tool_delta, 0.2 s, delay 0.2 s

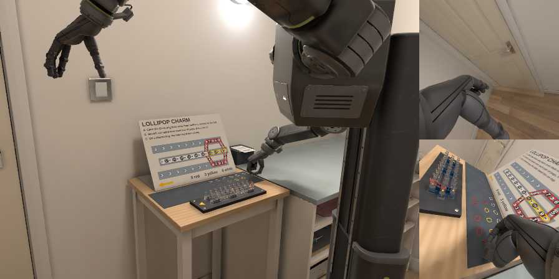R 206 445 1203, 0 100 -7, -100 0 6, 0, tips 14 36 91, 16 44 93, 6 37 55, -8 34 50, -18 33 45. L -281 5 636, 0 100 0, 100 0 -8, 81, tips 13 10 103, 18 -89 104, 3 -89 105, -11 -90 102, -24 -88 86. Base. Camera 466, 0 23 97, 100 -1 0

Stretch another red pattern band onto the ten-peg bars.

R501500486500500500500t501507496i502493495m500501498r499501498l500501498 L500500500500500500500 B500500500
